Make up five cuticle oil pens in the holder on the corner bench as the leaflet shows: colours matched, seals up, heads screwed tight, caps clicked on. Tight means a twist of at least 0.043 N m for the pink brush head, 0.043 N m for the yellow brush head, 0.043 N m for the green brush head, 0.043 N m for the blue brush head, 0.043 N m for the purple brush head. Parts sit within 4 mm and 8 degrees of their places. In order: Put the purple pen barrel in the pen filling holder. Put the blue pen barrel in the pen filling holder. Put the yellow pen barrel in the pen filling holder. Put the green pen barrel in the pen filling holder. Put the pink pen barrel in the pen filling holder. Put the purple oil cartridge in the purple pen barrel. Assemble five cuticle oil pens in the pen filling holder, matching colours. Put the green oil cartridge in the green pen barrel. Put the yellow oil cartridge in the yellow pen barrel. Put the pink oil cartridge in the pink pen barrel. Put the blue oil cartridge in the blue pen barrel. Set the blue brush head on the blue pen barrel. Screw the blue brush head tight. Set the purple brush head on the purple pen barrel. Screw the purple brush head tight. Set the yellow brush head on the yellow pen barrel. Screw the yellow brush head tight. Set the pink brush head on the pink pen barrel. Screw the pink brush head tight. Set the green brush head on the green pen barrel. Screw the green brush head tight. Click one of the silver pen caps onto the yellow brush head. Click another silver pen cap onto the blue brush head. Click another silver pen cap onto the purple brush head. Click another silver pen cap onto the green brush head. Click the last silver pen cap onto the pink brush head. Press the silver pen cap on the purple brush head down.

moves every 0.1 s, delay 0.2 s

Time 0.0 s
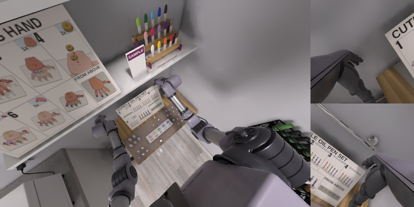C567 R507678358500600500438500579096t515488623i526605624m505606625r484606622l460602603e562649272 L399710300500600500562500421096t515512623i526395624m505394625r484394622l460398603e462641220

hold
L496499494
L490497484500501500500
L484494471500503500500
L482491460500504500500
L488487452500504500500
L499485449500504500500
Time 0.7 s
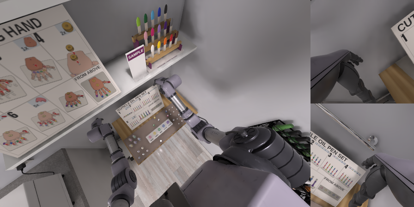C567 R507678358500600500438500579096t515488623i526605624m505606625r484606622l460602603e562649272 L394708291500600500560500420096t515512623i526395624m505394625r484394622l460398603e462644215

L510484451500505499500
L519483453499505499500
L525483455499505500500
L528483456500504500500
L528483456500504499500
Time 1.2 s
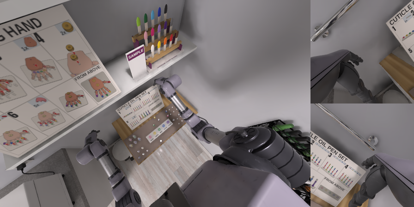C567 R507678358500600500438500579096t515488623i526605624m505606625r484606622l460602603e562649272 L397699265500600500553500415096t515512623i526395624m505394625r484394622l460398603e467652192

L529482455499504499500
L529483455499505499500
L529483455500505499500
L528483457500504499500
L527483458500504499500
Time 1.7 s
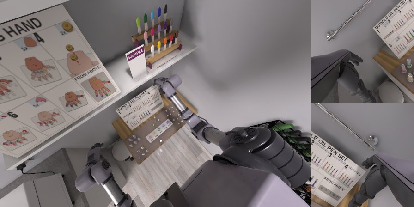C567 R507678358500600500438500579096t515488623i526605624m505606625r484606622l460602603e562649272 L412690242499600500545501411096t515512623i526395624m505394625r484394622l460398603e480652168

L523487465500503499500
L516490474499502499500
L511494484
L504498494500501499500
hold
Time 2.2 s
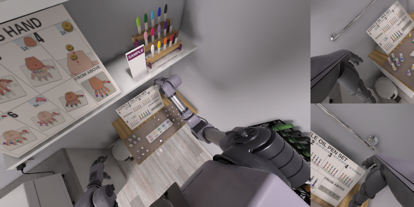C566 R509677360500600500436500577096t515488623i526605624m505606625r484606622l460602603e566648276 L428681223500600500542500409096t515512623i526395624m505394625r484394622l460398603e493644146

L499500500500500500500
hold
hold
R500494500
R500486500
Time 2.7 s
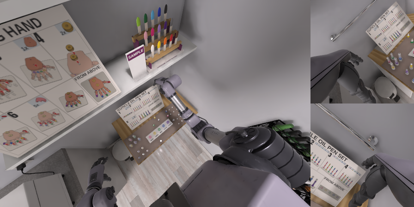C567 R507678358500600500438500579096t515488623i526605624m505606625r484606622l460602603e562649272 L424682222500600500540500408096t515512623i526395624m505394625r484394622l460398603e487644141

R500476500
R500468500
R500469501
R500476501
R500485500 L500500500
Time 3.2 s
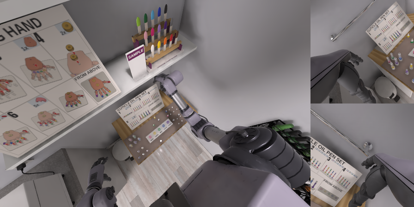C566 R509665360500600500437500577096t515488623i526605624m505606625r484606622l460602603e565647278 L429681222500600500542500409096t515512623i526395624m505394625r484394622l460398603e493643143

hold
hold
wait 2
Rm500498500
Rm500481499r501490501l500498501
Rm500456485r504458494l505476507
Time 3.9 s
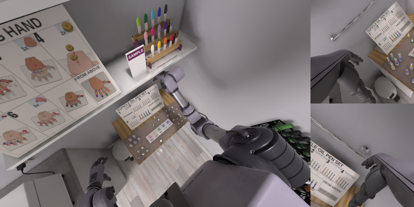C567 R507662358500600500438500579096t515488623i526605624m505606625r484606622l460602603e562647278 L424682222500600500540500408096t515512623i526395624m505394625r484394622l460398603e487644141

Ri500499500m500445462r505437467l511447495
Rm500459456r503449447l512440467
Rm500483469r501478457l507462454
Rm500496487r500496479l501490466
Rm500499494r500499493l499502485
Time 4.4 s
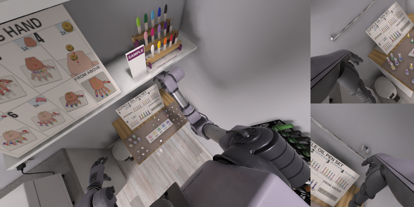C567 R507662358500600500438500579072t515488623i526604625m505545585r489540580l473540586e562647278 L424682222500600500540500408096t515512623i526395624m505394625r484394622l460398603e487644141

Rm500500496r500500495l500501494
Rm500500497l500500496 B498502502
B493509508
B486518516
B478527524
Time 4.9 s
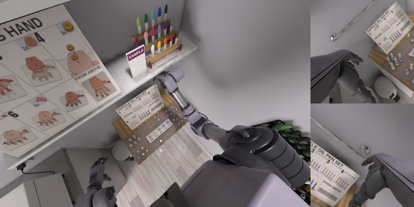C566 R508660360500600500436500577071t515488623i526604624m505544575r489540566l473538560e565646281 L429681222500600500542500409096t515512623i526395624m505394625r484394622l460398603e493643143

B471535531
B466540537
B462545541
B458549546
B456551547
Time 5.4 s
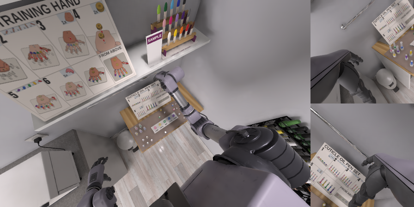C567 R505663357500600500436500577071t515488623i526604624m505544574r489540566l473538559e563649280 L425684219500600500542500409096t515512623i526395624m505394625r484394622l460398603e490646143

B456551547
B457550546
B460547543
B463543540
B468537534
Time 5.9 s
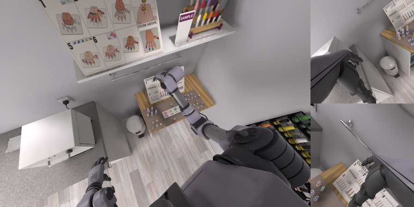C567 R506662356500600500436500577071t515488623i526604624m505544574r489540566l473538559e564647279 L427683217500600500542500409096t515512623i526395624m505394625r484394622l460398603e491644142

B474531528
B481524522
B488515514
hold
hold
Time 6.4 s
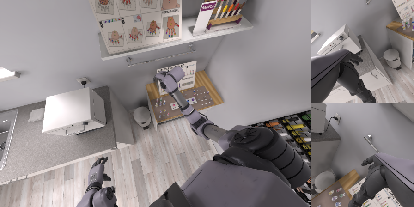C566 R509660359500600500437500577071t515488623i526604624m505544574r489540566l473538559e566645281 L429680221500600500541500409096t515512623i526395624m505394625r484394622l460398603e493642143

hold
hold
hold
hold
hold
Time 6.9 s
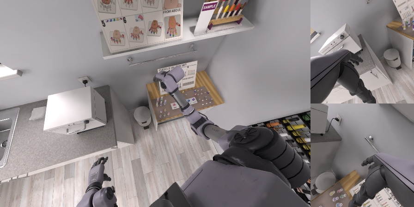C566 R510660360500600500437500578071t515488623i526604624m505544574r489540566l473538559e566645281 L429681223500600500541500409096t515512623i526395624m505394625r484394622l460398603e493642143

R500504500e500504500 L500504500e500504500
R500512500e500512500 L500512500e500512500
R500520500e500519499 L500520500e500519500
R500526500e500522498 L500526500e501521500
R500525500e500522498 L500525500e501521500
R500523500e500521499 L500523500e501521500
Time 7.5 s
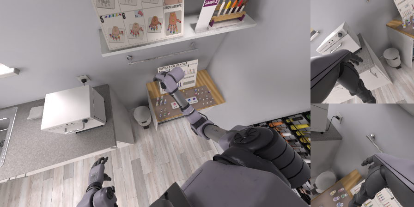C566 R511664364500600500438500578071t515488623i526604624m505544574r489540566l473538559e566647283 L429684227500600500540500408096t515512623i526395624m505394625r484394622l460398603e492644146

R500522500e500521500 L500521500e500521500
R500521500e500521500 L500521500e500521500
R500520500e500521500 L500520500e500521500
R500519500e500521501 L500519500e500521500
R500513500e499520503 L500513500e499521499
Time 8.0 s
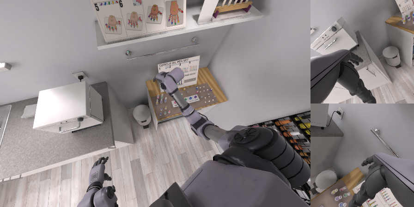C566 R504666356500600500437500578071t515488623i526604624m505544574r489540566l473538559e560649276 L423687219500600500541500409096t515512623i526395624m505394625r484394622l460398603e487645139

R500505500 L500506500
hold
hold
hold
hold
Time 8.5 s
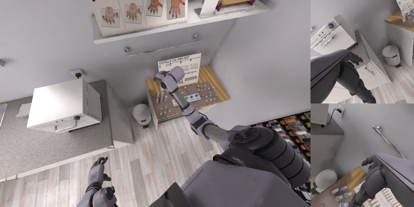C566 R511661360500600500436500577071t515488623i526604624m505544574r489540566l473538559e568647281 L431682222500600500542500409096t515512623i526395624m505394625r484394622l460398603e496644142

R502511499500502500500t500502500i499494501
R504522499500505500500t500505501i499490501
R506535498500510500500t500508501i499488501
R508542499500514500500t500510501i499489500
R508546498500516500500t500511500i499490500
R508546498501518500500t500511500i499490500
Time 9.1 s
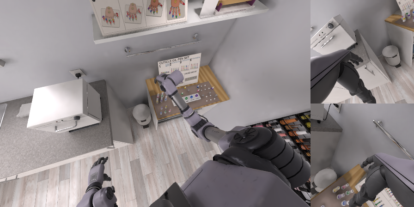C566 R512670359500600500442500582061t515493624i525594626m505544574r489540566l473538559e568649276 L431683222500600500542500409096t515512623i526395624m505394625r484394622l460398603e496644142

R508545498501518500500t500510500i499490500
R508545498501518500500t500511500i499489500
R507545499501517500500t500511500i499489500
R506544498500515500500t500510500i499489500
R504536499500511500500t500508500i500495500
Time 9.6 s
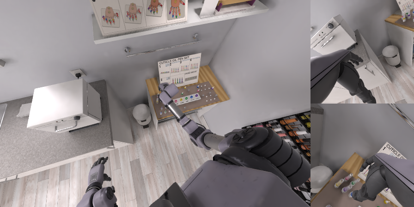C567 R514689356500600500471500596036t515509624i523578626m505544574r489540566l473538559e561647262 L427678220500600500541500409096t515512623i526395624m505394625r484394622l460398603e490640140

R503525499501507499500t500508500i500496500
R501512500t500501500i500495499
R500504500500501500500t501513497i499483495m500500498r500501498l500500499
Rt500501500i500501500m500500499r500501500l500500501
Ri500504501m500500501l500500501
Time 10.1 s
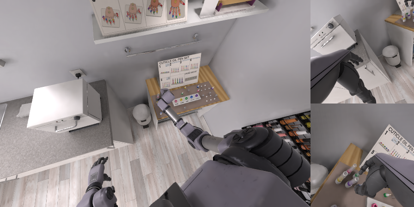C566 R519710358500600500487500599018t515522624i522567625m505544574r489540566l473538559e562652263 L431683222500600500542500409096t515512623i526395624m505394625r484394622l460398603e496644142

Rt499498501i501509502m500500501r500500501
Ri500503501
R500499501
hold
R501500501
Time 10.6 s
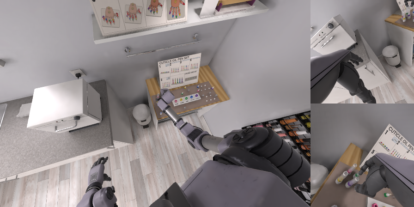C566 R519710358500600500487500599015t515525624i522567625m505544574r489540566l473538560e562652264 L431683222500600500542500409096t515512623i526395624m505394625r484394622l460398603e496644142

hold
R500500500
hold
R499503501
R500508504
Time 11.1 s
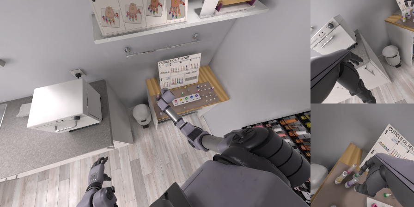C566 R519710358500600500487500599015t515526624i522567626m505544574r489540566l473538560e562652264 L431683222500600500542500409096t515512623i526395624m505394625r484394622l460398603e496644142

R500512505
R500516504
R500517501t500503500i500496500
R500514500t500505500i499494500
R500509500
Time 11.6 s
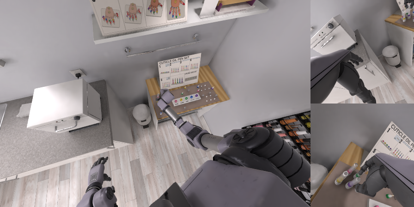C566 R519715360500600499487501599015t515526624i522567626m505544574r489540566l473538560e561651266 L431683222500600500542500409096t515512623i526395624m505394625r484394622l460398603e496644142

R500504500500499500500t500504500i499494499
Rt500503501i499494500
R500499500500499500500t500503500
Ri500497499l500500499
Rt501510497i499491496m500500497r500500498l500500498
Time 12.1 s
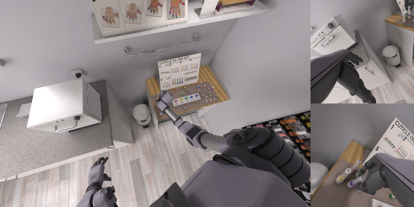C566 R519719360500600500486500599006t515531625i522560626m505544574r489540566l473538560e560651267 L431683222500600500542500409096t515512623i526395624m505394625r484394622l460398603e496644142

Rt502516494i499486493r500500497l500500497
Rt503516494i499485493m500500497
Rt503517494i499484493m500500497r500500497l500500498
R500494500m500500497r500500497l500500498
R500484500t504516495i499484494m500500497l500500498
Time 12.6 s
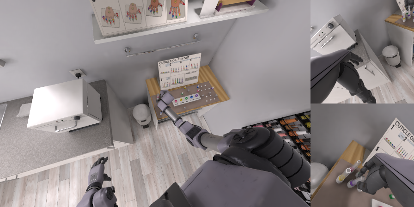C566 R519719360500600500486501599003t514533624i521557625m505544571r489540563l473538557e560651267 L431683222500600500542500409096t515512623i526395624m505394625r484394622l460398603e496644142

R502470500m500500497r500500497l500500498
R505458501
R513453502500500500500m500500497r500501497l500501498
R524452504
R536458506t505516495m500500497r500501498l500501498
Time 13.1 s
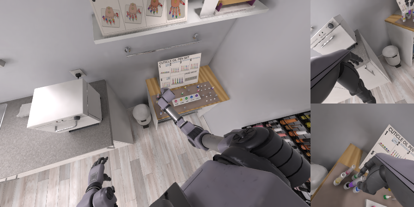C567 R516703357500600500487500599002t513533624i521557625m505544567r489541559l473538554e559647262 L427678220500600500541500409096t515512623i526395624m505394625r484394622l460398603e490640140

R545469508499501500500
R551480508
R556487509m500501499r500501499l500501499
R557496509500501500500
R558501509
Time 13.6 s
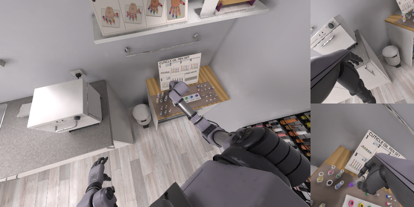C567 R536683360500600500488500599002t513533624i521557625m505544563r488542556l473539552e582643267 L426678220500600500541500409096t515512623i526395624m505394625r484394622l460398603e490640140

R556506509
R555510509500501500500
R555513509
R555516508
R553519508500501500500
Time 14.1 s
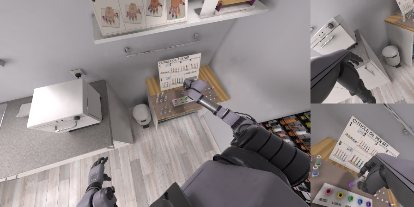C566 R569689368500600500488500599003t513533624i521557625m505545562r488543556l472540551e618629277 L431683222500600500542500409096t515512623i526395624m505394625r484394622l460398603e496644142

R554522508
R550525508t506516495
R546527507
R535527505
R521523503
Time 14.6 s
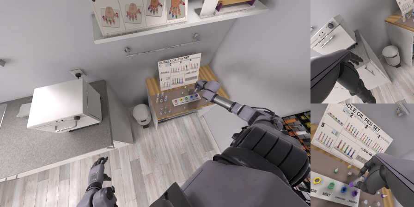C566 R597699373500600499489500599003t514533624i521557625m505545562r488543556l472540551e628618280 L432683222500600500542500409096t515512623i526395624m505394625r484394622l460398603e496644142

R510516502
R503508501
hold
R500500500
hold
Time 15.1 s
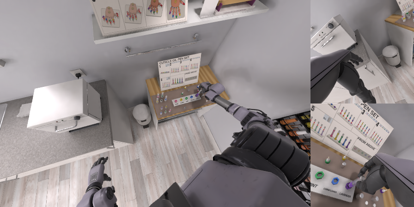C567 R605705371500600500491500600003t515533624i521557625m505545562r488543556l472540551e619619276 L427678220500600500541500409096t515512623i526395624m505394625r484394622l460398603e490640140

R500501500500502500500
R499502501500503500500
R499504501500503500500
R500505501
R501505500
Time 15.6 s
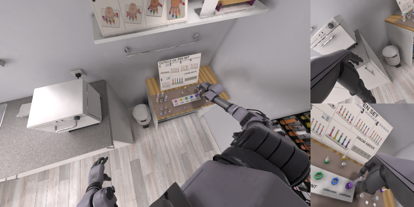C566 R608710375500600500492500600003t515533624i521557625m505545562r488543556l472540551e623624280 L431683222500600500542500409096t515512623i526395624m505394625r484394622l460398603e496644142

R500505500
R500506500
R499506499
R499505499
R499505499t503517495
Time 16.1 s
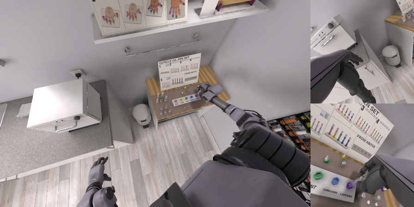C566 R608713375500600500493500600003t515533624i521557625m505545562r488543556l472540551e620626280 L431683222500600500542500409096t515512623i526395624m505394625r484394622l460398603e496644142

R500506499
R500506499
R500504500
R500500500
hold
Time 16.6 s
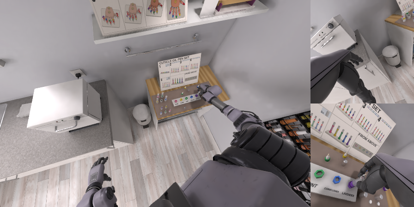C567 R604711371500600500494500600003t514533624i521557625m505545562r488543556l472540551e614624276 L427678220500600500541500409096t515512623i526395624m505394625r484394622l460398603e490640140

R501500499
hold
hold
hold
R500500500500499500500t503512496i499487495
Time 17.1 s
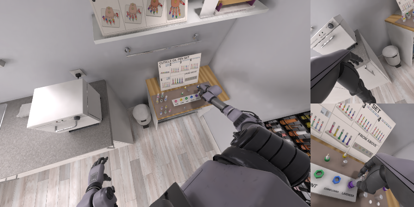C566 R607715375500600500493500600003t514533624i521557625m505545562r488543556l472540551e618628279 L431683222500600500542500409096t515512623i526395624m505394625r484394622l460398603e496644142

Rt501504499i500496499
R500500500500499500500t500499500i500501500
hold
hold
Rt500499500i500501500
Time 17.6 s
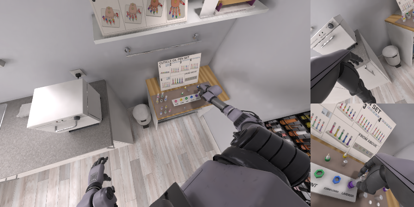C566 R607715375500600500492500600005t514532624i521559626m505545562r488543556l472540551e618628280 L431683222500600500542500409096t515512623i526395624m505394625r484394622l460398603e496644142

Rt500497500i500503500
Rt501493500i501508500m500499503r500499503l500499502
Rm500499506r500499505l500499504
R500500499t501497500r500499505l500499504
Ri500501500m500500506r500499506l500499505
Rm500500506r500499505l500499504
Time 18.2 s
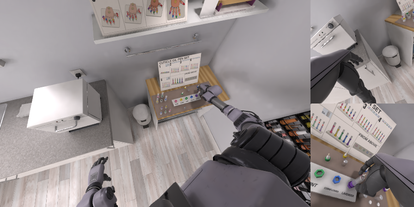C566 R607715375500600500492500600015t515525624i522567626m505544567r488542559l473539554e618628280 L431683222500600500542500409096t515512623i526395624m505394625r484394622l460398603e496644142

Rr500499504l500499503
Rm500500503
Rl500500501
R500499500r500500501
R500491500500501500500
R498482500500502500500
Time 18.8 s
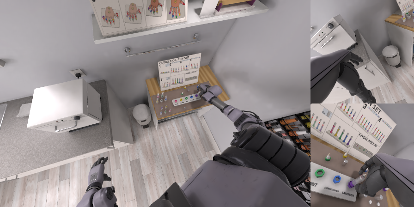C566 R607715375500600500492500600015t515525624i522567626m505544574r489540565l473538559e618628279 L431683222500600500542500409096t515512623i526395624m505394625r484394622l460398603e496644142

R485479498
R470483496500501500500
R456490494500502500500
R449496493
R446499493500502500500
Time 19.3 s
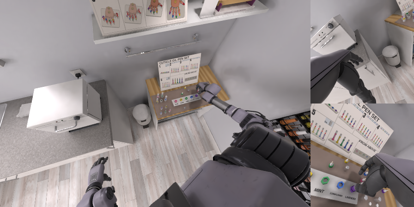C566 R599707373500600500494500600015t515525624i522567626m505544574r489540566l473538559e623625278 L431683222500600500542500409096t515512623i526395624m505394625r484394622l460398603e496644142

R446500493500503500500
R445501493500503501500
R447501493500503501500
R447502493500503500500
R446503493
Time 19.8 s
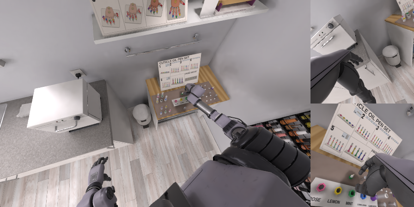C567 R568702366500600500500500600015t515525624i522567626m505544574r489540566l473538559e604634269 L427678220500600500541500409096t515512623i526395624m505394625r484394622l460398603e491640140

R446504492499502500500
R448504493500503500500
R450504493
R455505493500502500500
R465506495
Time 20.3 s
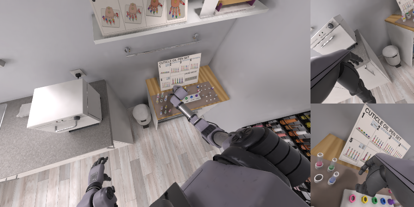C566 R543708365500600500504500600015t515525624i522567626m505544574r489540566l473538559e582649269 L431683222500600500542500409096t515512623i526395624m505394625r484394622l460398603e496644142

R476506497
R488504499
hold
hold
hold
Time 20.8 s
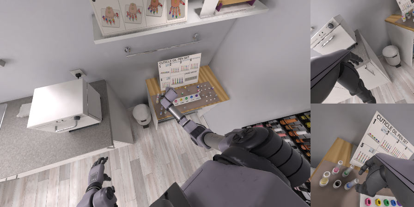C567 R526706360500600500507500600015t515525624i522567626m505544574r489540566l473538559e562647264 L426678220500600500541500409096t515512623i526395624m505394625r484394622l460398603e490640140

hold
hold
R500505499
R500510499
R500514499
R500515500t500501500i500498500
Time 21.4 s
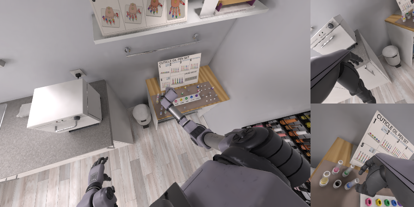C566 R529712363500600500506500600015t515525624i522567626m505544574r489540566l473538559e566651267 L431683222500600500542500409096t515512623i526395624m505394625r484394622l460398603e496644142

R500513500t500505500i500495500
R500510500i500495500
Rt500504500i500495500
R500502500500499500500t500504500i500495500
Ri500494500
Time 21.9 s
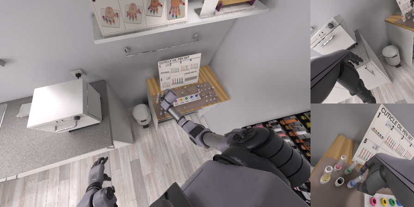C566 R529719363500600500505500600009t515529624i522562626m505544574r489540566l473538559e565651268 L431683222500600500542500409096t515512623i526395624m505394625r484394622l460398603e496644142

R501500500500499500500t500504500i500494500
Rt500504499i499495498
Rt501510497i499490496m500500497r500500497l500500498
Rt502517494i499485493
Rt503517494i499484493m500500497r500500497l500500497
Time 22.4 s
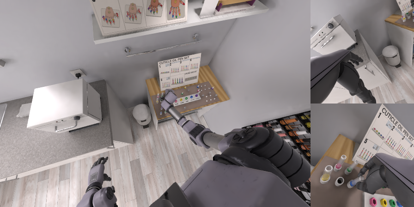C566 R529719363500600500504500600005t514531625i521558626m505544574r489540566l473538559e565651268 L431683222500600500542500409096t515512623i526395624m505394625r484394622l460398603e496644142

R500498500t504518494i499483493m500500497r500500497
R500490500t504517495m500500497r500500497l500500498
R502481500m500500497r500500497l500500498
R514475502t505517495m500500497r500500497l500500498
R528474503
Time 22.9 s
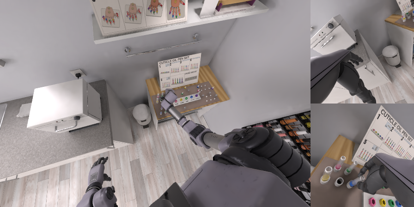C567 R526712360500600500505500600003t513533624i521558625m505544569r489540561l473538556e561647265 L427678220500600500541500409096t515512623i526395624m505394625r484394622l460398603e490640140

R542480504m500500497r500501497l500501498
R550486505500501500500
R553492506
R553495506499501500500m500501498r500501499l500501498
R554497506499501500500
